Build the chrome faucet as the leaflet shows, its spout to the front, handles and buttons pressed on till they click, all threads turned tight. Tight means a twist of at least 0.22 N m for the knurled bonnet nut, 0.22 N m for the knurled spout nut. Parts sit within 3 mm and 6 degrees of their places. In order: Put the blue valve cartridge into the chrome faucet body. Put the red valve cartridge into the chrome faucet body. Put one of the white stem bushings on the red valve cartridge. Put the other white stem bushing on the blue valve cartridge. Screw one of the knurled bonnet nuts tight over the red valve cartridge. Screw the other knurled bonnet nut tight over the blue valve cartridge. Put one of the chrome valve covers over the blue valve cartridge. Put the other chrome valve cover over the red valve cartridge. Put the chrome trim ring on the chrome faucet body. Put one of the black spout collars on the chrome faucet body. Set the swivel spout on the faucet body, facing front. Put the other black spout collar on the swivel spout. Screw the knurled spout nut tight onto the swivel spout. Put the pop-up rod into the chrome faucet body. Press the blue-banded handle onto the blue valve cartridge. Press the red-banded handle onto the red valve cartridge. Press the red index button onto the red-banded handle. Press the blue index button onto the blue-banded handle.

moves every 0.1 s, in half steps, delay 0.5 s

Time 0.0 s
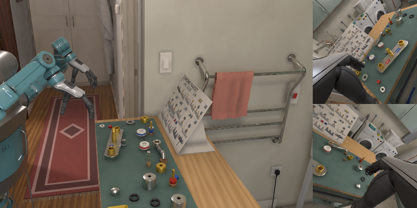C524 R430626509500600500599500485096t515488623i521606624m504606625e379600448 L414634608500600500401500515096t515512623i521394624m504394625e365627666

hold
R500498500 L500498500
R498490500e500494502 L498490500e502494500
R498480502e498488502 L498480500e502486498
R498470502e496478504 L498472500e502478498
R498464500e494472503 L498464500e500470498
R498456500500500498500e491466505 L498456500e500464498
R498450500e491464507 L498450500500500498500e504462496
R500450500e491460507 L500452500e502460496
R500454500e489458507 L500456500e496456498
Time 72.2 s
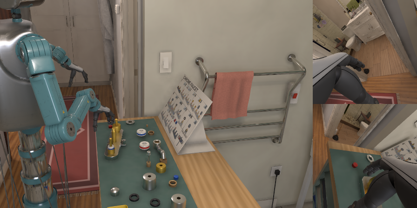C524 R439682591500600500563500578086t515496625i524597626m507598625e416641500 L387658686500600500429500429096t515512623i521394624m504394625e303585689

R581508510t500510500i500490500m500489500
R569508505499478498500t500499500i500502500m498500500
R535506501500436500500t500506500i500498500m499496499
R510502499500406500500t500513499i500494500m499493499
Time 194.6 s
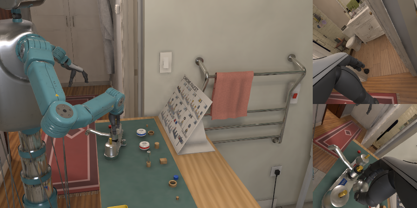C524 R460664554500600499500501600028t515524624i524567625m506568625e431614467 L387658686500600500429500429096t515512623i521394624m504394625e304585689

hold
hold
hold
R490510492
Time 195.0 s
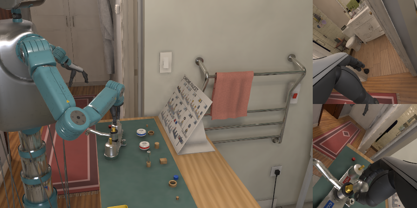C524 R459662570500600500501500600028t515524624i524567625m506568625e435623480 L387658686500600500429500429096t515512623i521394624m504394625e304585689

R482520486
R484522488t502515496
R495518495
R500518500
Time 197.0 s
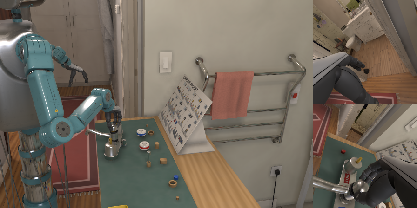C524 R456670569501600500550499587028t515525624i524567625m506568625e417633481 L387658686500600500429500429096t515512623i521394624m504394625e303585689

Rt500501500i500501500m500499500
Rt500499500m500501500
Rt500499500i500502500m500502500
Rt500498500i500502500m500502500
R498500499t500497500i500503500m500503500
R479498497t500491500i500509500m500509500
R457498495t500487500i500514500m500514500
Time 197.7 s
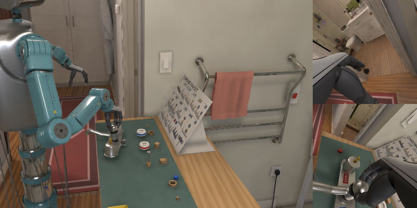C524 R456670569500600501551499586032t515522624i524569626m506570626e416634482 L387658686500600500429500429096t515512623i521394624m504394625e303585689

R443500494t500484500i500516500m500518499
R446500491t500490500m500514498
R476500486m500507499
R505500480t500498500m500500501
R531500484i499501500m500497501
R541500489
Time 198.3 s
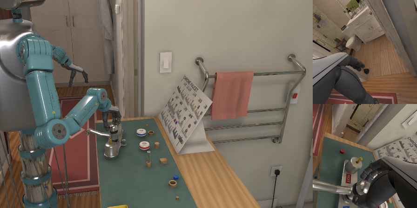C524 R451670568500600501551499586054t515512624i524581626m506583626e412634480 L387658686500600500429500429096t515512623i521394624m504394625e303585689

R549500481m498495500e523490494
R548502469e519482485
R536502462i500499500m498492499e510476475
R520502458i499494500
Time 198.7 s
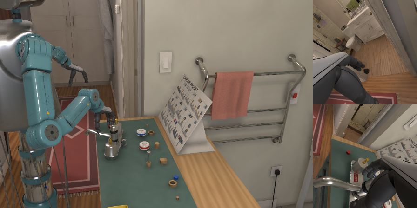C524 R447670565500600501551499586071t515504624i524589626m507593625e411632476 L387658686500600500429500429096t515512623i521394624m504394625e303585689

R498502459i499491501m500501500
R479502466498500501500i499490500
R462502479i500490501
R451502494i502491500
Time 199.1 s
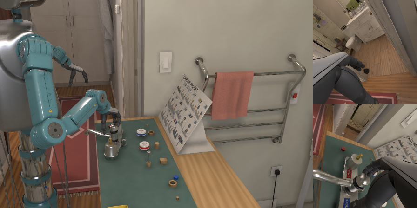C524 R456670561500600501550499586073t515504624i525595625m506590625e415628473 L387658686500600500429500429096t515512623i521394624m504394625e303585689

R445502512i502494501
R453502527i503499500
R466504538i501504500
R475506548i501505500
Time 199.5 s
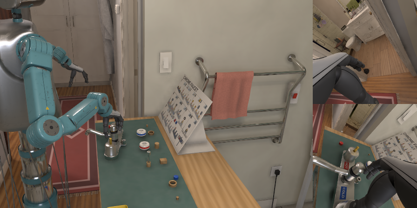C524 R455670554501600500551500586071t515504624i521591625m506589625e411624467 L388658686500600500429500429096t515512623i521394624m504394625e304585689

R496508547m504510501
R518508539m503514501
R538504521m501514501
R549502504m500511501
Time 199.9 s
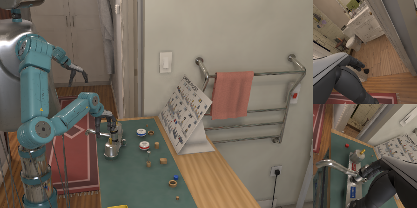C524 R446670556501600500552499585064t515504624i524584625m503583625e405627469 L387658686500600500429500429096t515512623i521394624m504394625e304585689

R552500487
R547502475m498500500
R537502466i499500500m498497500
R526502458i497496500m498495500
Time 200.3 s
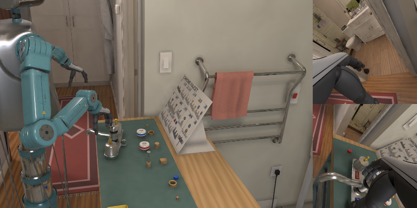C524 R446671564500600500551500586069t515504624i524589625m509588625e409632477 L387658686500600500429500429096t515512623i521394624m504394625e303585689

R505502457i497492501m499494500
R486502462i498489501
R467502476i500489501
R452502490i501490501
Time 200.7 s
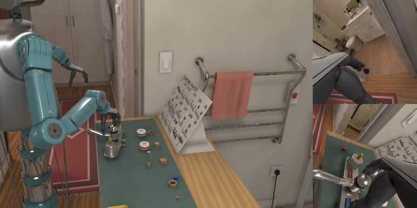C524 R455671562500600500550500586076t515504624i526595625m508596626e414629474 L387658686500600500429500429096t515512623i521394624m504394625e303585689

R446502508
R450500523i502499500
R462500537i501504500
R471504547i501505500m502504500
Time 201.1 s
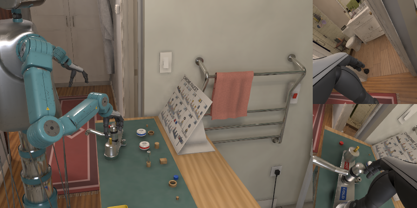C524 R456671554500600500551500586072t515504624i521591625m506590625e411625468 L388658686500600500429500429096t515512623i521394624m504394625e304585689

R492508548m502509501
R512508540m503513501
R535506524i500501500m502514501e525518531
R545504507m501512500
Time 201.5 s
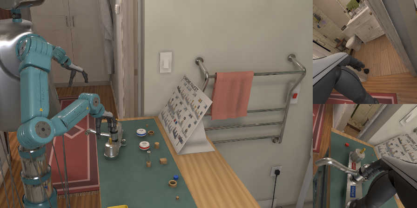C524 R447671555501600500552499585064t515504624i523584626m504583625e405627469 L387658685500600500429500429096t515512623i521394624m504394625e304585689

R551500491m499508500
R550500479m498501500
R541500469m498498500
R531502459m498495500
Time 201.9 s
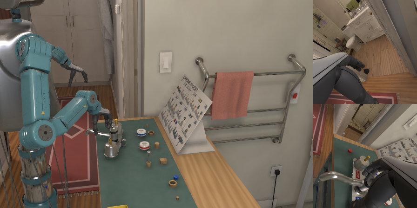C524 R445671564500600500551499586068t515504624i524588626m508586625e407633477 L387658686500600500429500429096t515512623i521394624m504394625e303585689

R509502456i498493500m499494500
R490502461i499490500m499495500
R470502473i500489500
R455502485i501490501
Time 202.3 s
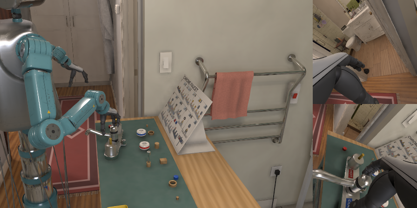C524 R454671562500600500550500586076t515504624i525594625m508596625e413630475 L387658686500600500429500429096t515512623i521394624m504394625e303585689

R447502503
R447502520
R461500533i501502500
R468504543i501505500m502502500
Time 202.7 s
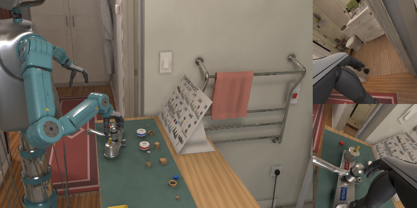C524 R456672554501600500551500586072t515504624i522592625m506590625e410626469 L388658686500600500429500429096t515512623i521394624m504394625e304585689

R483506548m504507501
R504508547m504512502
R528508530m503514502
R545504513m501514501
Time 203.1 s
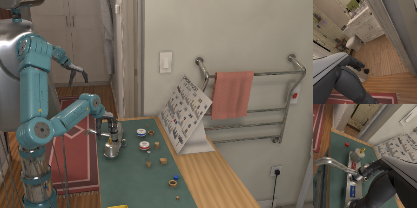C524 R447671555501600500552499585066t515504624i523584626m503586625e404628469 L387658686500600500429500429096t515512623i521394624m504394625e304585689

R552502493m500510500
R553502480m499505500
R542502471m498499500
R536500464i498498500m498496500
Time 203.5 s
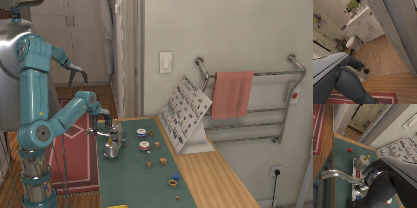C524 R445671564501600501551499586067t515504624i524589626m508584625e406633477 L387658686500600500429500429096t515512623i521394624m504394625e303585689

R533502469m498494499
R530500480i497490501m499494500
R517500494i498492501
Ri500498500
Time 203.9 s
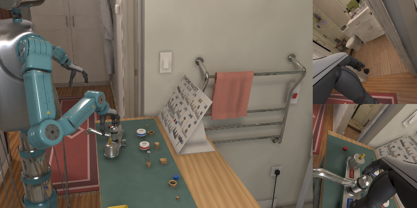C524 R454672563500600500550500586076t515504624i526593625m509597626e412631476 L387658686500600500429500429096t515512623i521394624m504394625e303585689

Ri501501500
Ri501502500
hold
R497500511t500506500i500494500m500494500
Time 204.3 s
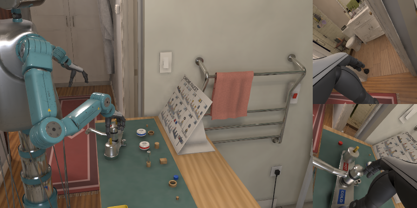C524 R460672558500600500551500586071t515504624i523589625m507591625e415628473 L387658686500600500429500429096t515512623i521394624m504394625e304585689

R489500530t500512500i500489500m500489500
R483502546t500512500i500489500m500489500
R480502551t500504500i500501500m500499499
R480502542500478500500t501505500i500501500m500501499e517512527
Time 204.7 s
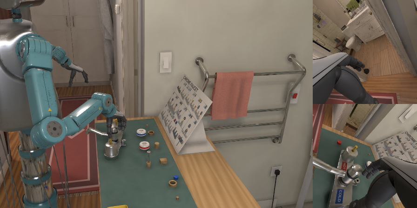C524 R460672558500600500551500586070t515504624i524589626m507590626e415628473 L387658686500600500429500429096t515512623i521394624m504394625e304585689

R491500521500442500500t501515498i500493499m500493498e559476495
R499502504500414500500t501516498i500490499e590450481
R503500497501404502500t500498500i501499500m500500501
R504498499501402502500t499492501i500502500m500502501e583460516
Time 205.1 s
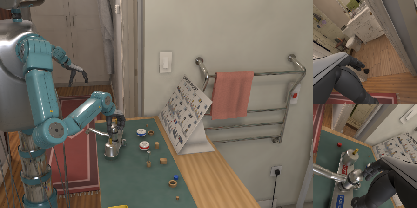C524 R458672564500600500551500586050t515515624i523580626m507579626e415633480 L388658686500600500429500429096t515512623i521394624m504394625e304585689

R502498501501402502500t499490501
R501498502502404501500t499496500
R500498500502404499500t500499500
R500500500500402500500
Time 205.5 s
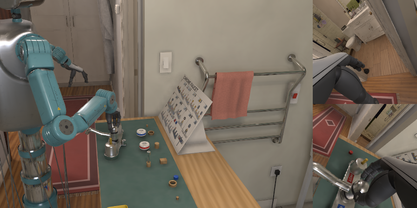C524 R456673568501600499510501600034t516525623i523574625m507574624e430626479 L387658686500600500429500429096t515512623i521394624m504394625e303585689

R500500500500402500500
R500500500500404500500
R500500500500404500500
R502500499498424501500
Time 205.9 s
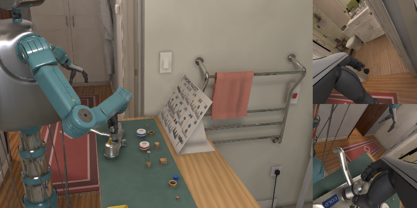C524 R456672568500600500444500583046t515516624i523577625m507577625e443622489 L387658686500600500429500429096t515512623i521394624m504394625e304585689

R502500499498462501500
R500500500499490498500
hold
hold
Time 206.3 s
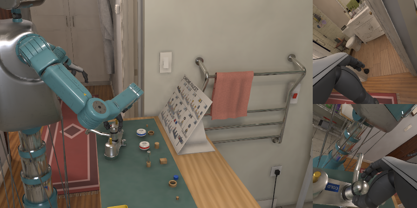C524 R456673568500600501404500527045t515516624i523577625m507577625e451621505 L387658686500600500429500429096t515512623i521394624m504394625e304585689

R501500502t500503500i500498500m500498500
Rt500505500i500496500m500496500
Rt500505500m500496500
Rt500504500i500496500m500496500
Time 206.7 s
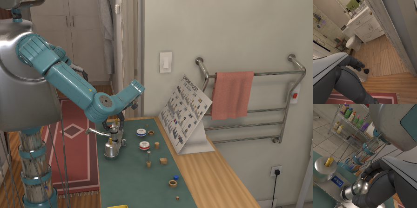C524 R456672568500600500400500501045t515516624i523577625m507577625e452620509 L387658686500600500429500429096t515512623i521394624m504394625e304585689

Rt500504500i500496500m500496500
Rt500504500m500496500
Rt500504500i500496500m500496500
Rt500499500i500496500m500501500
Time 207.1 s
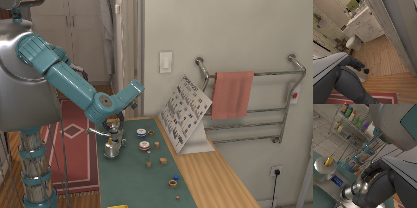C524 R456672568500600500400500501040t515519624i523574625m507574625e452620509 L387658686500600500429500429096t515512623i521394624m504394625e304585689

Rt500501500i500501500m499500500
Rt500505499i500500499m500498500
Rt500510498i500498499m500496499
R501500502500506500500t500506499i500498500m500497499
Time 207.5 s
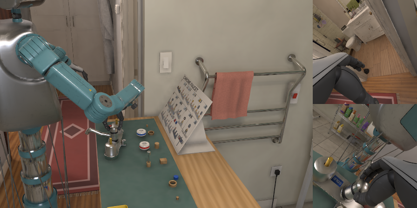C524 R456672568500600500400500501031t515523625i523569625m507570625e452620509 L387658686500600500429500429096t515512623i521394624m504394625e303585689

R500500500500544500500t500506499i500498500m500497499
R500500500500586500500t500506499i500497500m500496499e478504429
R499500498500610500500t501507498i499496499
R500500500502614501500t502508498m500496499
R500500500502614499500t502509498i499496499
R500500500500614500500t502510498i499495499m500495498
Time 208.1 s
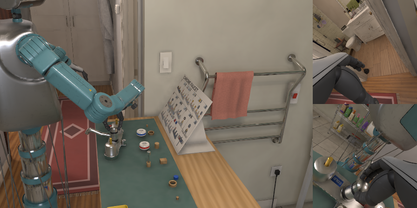C524 R456672569501600500400501506030t515525624i524570625m506570625e452621506 L387658686500600500429500429096t515512623i521394624m504394625e303585689

R500500500500614500500t502510498
R500500500502614499500m500495499e432520453
R501500502502612499500
R501500502502614499500e397566510
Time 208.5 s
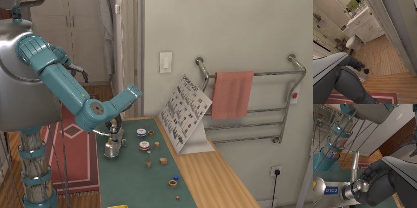C524 R456673568500600500432500574029t515525624i524569625m506569625e443621488 L387658686500600500429500429096t515512623i521394624m504394625e303585689

R501500502502614499500
R501500502500616500500
R501500502500616500500
R501500502500608500500
